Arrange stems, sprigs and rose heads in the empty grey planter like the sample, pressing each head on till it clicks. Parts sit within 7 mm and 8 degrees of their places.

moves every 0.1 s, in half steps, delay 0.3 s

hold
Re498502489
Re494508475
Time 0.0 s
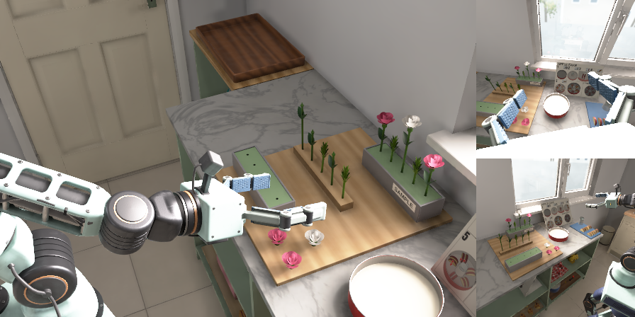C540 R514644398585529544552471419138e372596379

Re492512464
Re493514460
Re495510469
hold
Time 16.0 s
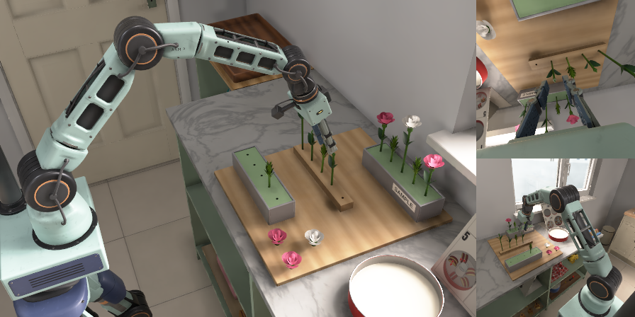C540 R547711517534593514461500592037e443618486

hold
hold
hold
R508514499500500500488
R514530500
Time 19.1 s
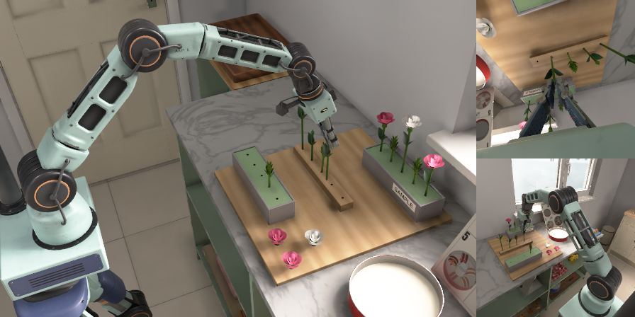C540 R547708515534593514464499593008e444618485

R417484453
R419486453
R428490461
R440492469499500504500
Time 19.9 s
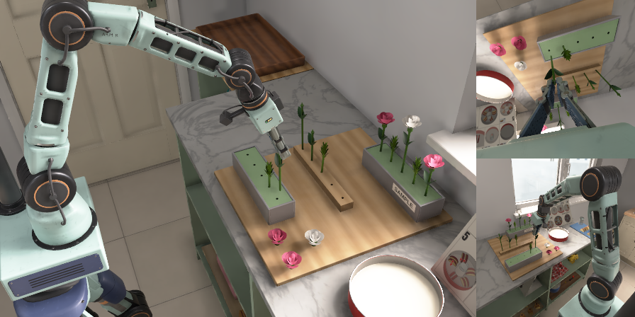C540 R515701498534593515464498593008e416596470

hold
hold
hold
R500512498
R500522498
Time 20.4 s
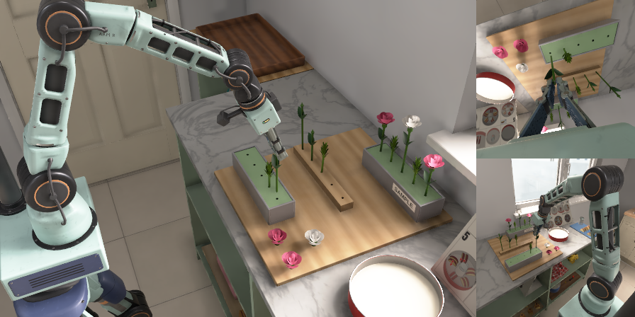C540 R514701497533593515464498593008e414595469

R500524498
R500520500
R500520500
R500522500e508504510
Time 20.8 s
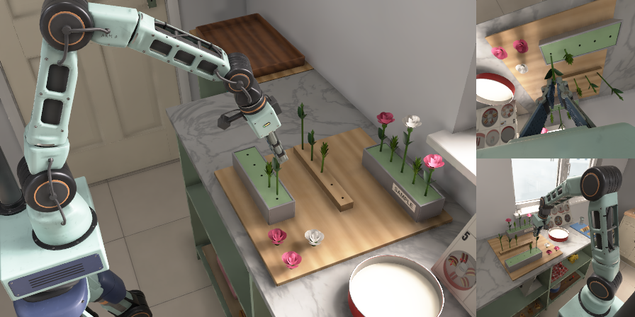C540 R514703497533593515464498593008e415596470

R500524500e508506512
R500524502
R500516500
hold
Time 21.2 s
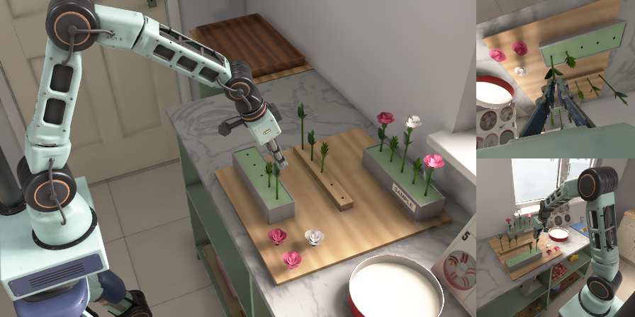C540 R514709497533593515464498593008e417597471

hold
R502514500
R504526503500500502500
R504530503
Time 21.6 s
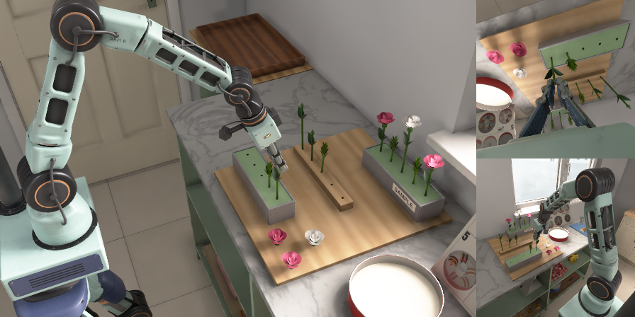C540 R514711497533593515464498593008e419598472

R500524500500500502500
R498514500
R500506500500500500513
hold
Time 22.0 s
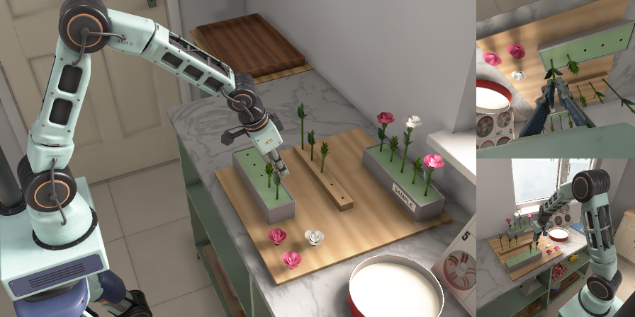C540 R515716497532594515464498593008e422599473

hold
hold
hold
hold
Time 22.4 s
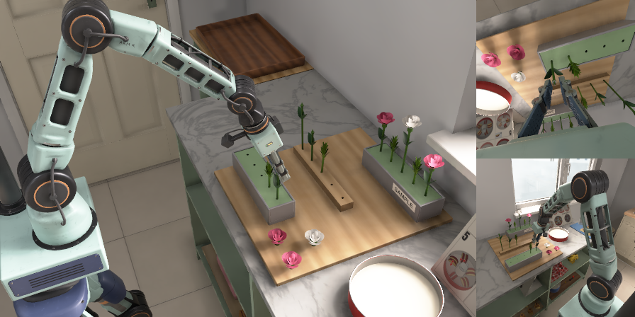C540 R515718497532594515464498593021e423600474

R502478502
R508458510500498500515
R524464525500486498500
R544484540501474496500
R554500552503468496500
R557506555503466496500
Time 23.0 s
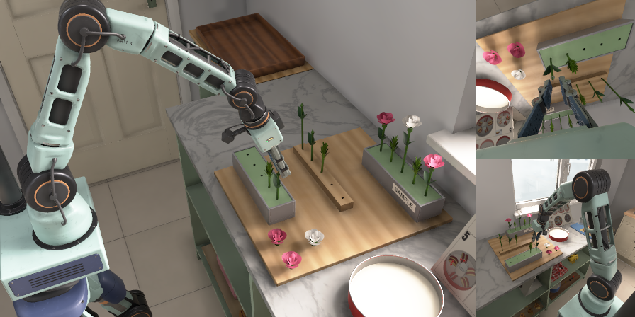C540 R515713498531594515463498593022e421599473

R557510555503466494500
R555512556503466494500
R555512556503468494500
R555510556503468494500
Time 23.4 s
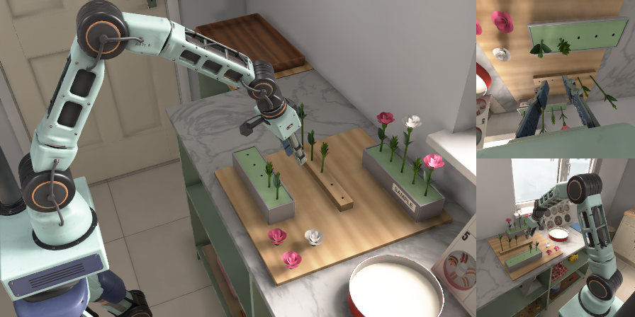C540 R526712509529593523443498582036e431604474

R550510549503470494500
R540508539503476494500
R524504523503486496500
R508500510
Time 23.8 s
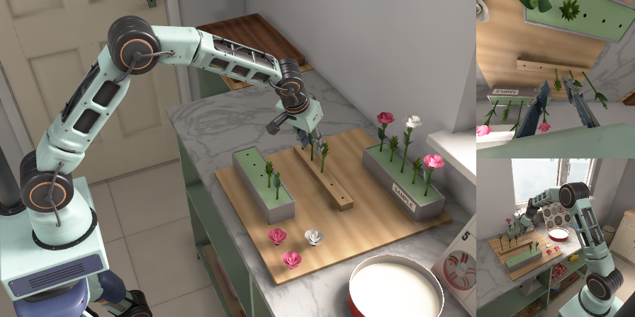C540 R538714521525592531424499565036e444614476

hold
hold
hold
hold
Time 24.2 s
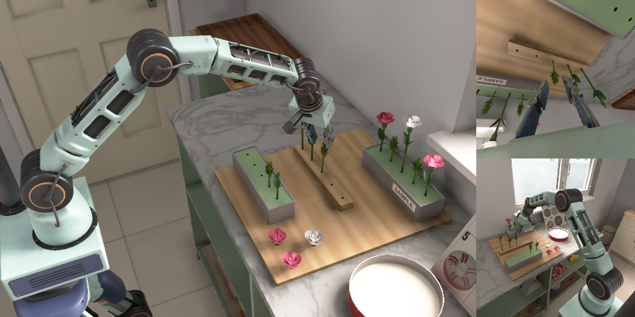C540 R544716527523591535417500556036e450620476

hold
R507518507
R515538517
R517552521
R515552521
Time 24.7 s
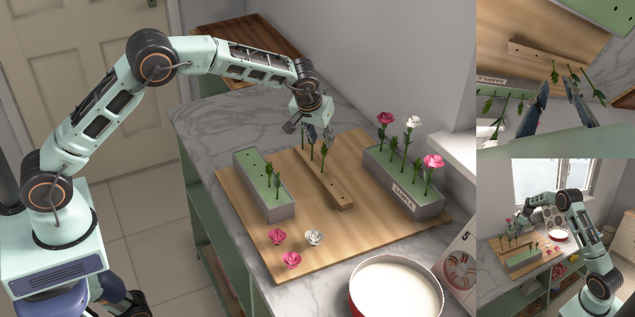C540 R544715527524591535417500556036e449620476

R511542516
R508530512
R503514505
hold
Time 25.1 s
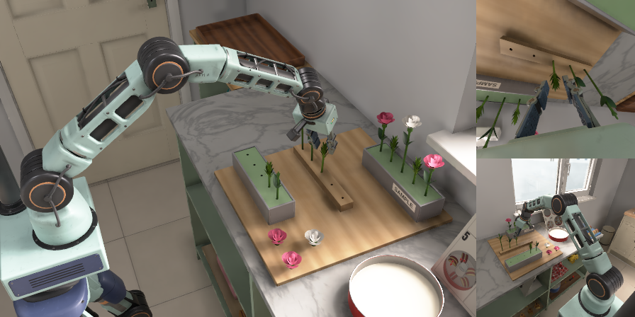C540 R547724530523591535417500556036e454627479

hold
R500500500500498500485
hold
R500500500500500500500
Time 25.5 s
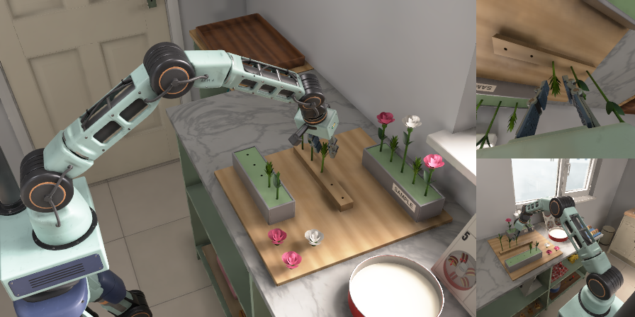C540 R548729532524591535417500556036e456630480

hold
hold
hold
hold
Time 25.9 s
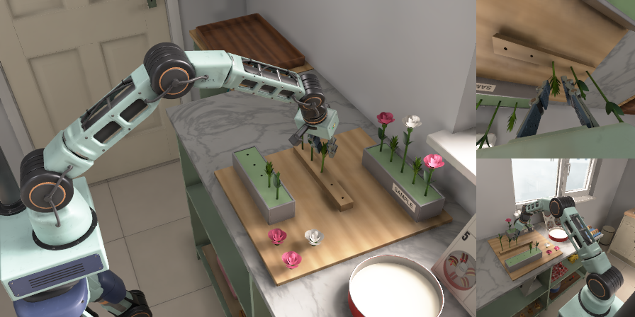C540 R548729532523591535417500555030e456630480

hold
R500474500500500500496
R496448499
R472434499
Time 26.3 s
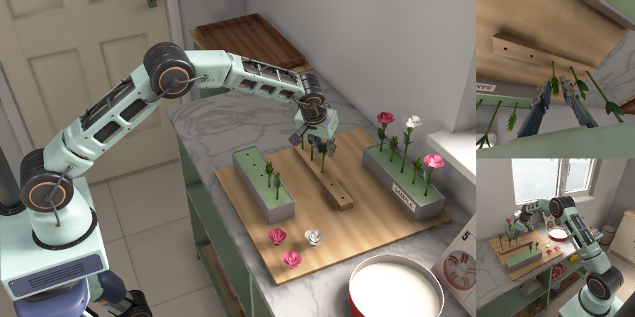C540 R548729532523591535417500555024e456630480

R445440500
R420454502
R404470503500500500500
R398480504500500498500e424434495
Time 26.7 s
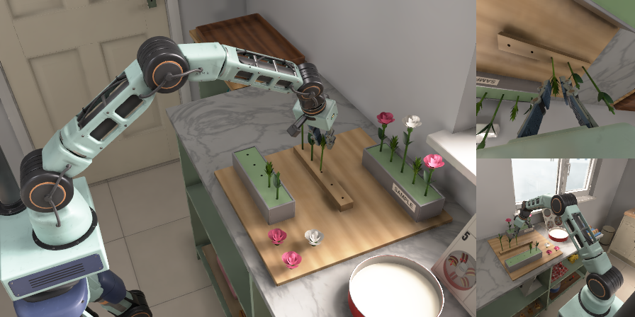C540 R546720532524591535417500556023e452624479

R398482502
R398484502
R400486503
R410490502498498500500
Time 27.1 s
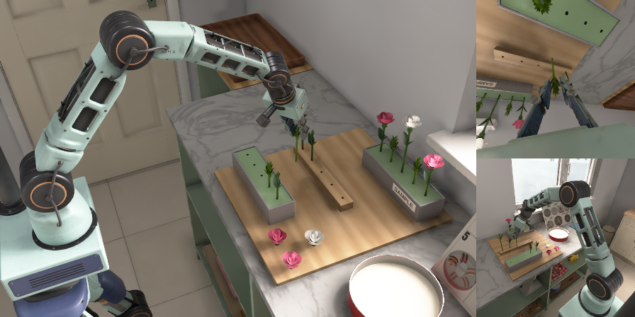C540 R529713533525590536417501556023e437609476

R426492503
R455496502
R484498501500500502500
hold
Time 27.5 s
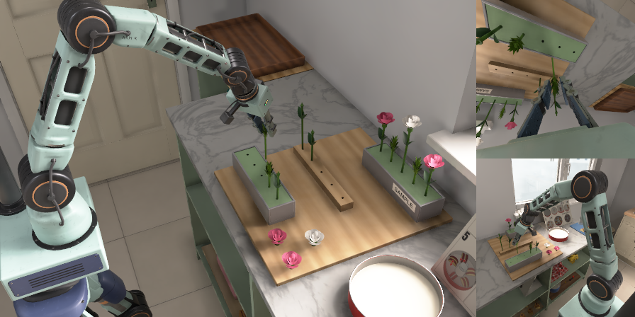C540 R507709533526590536417502556023e421599473

hold
R500500500
hold
hold
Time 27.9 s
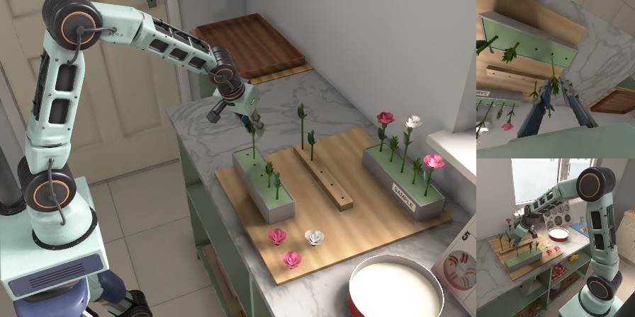C540 R499708534526590535417502555023e417597473

hold
R502512502
R501522504
R501524504
R500518502
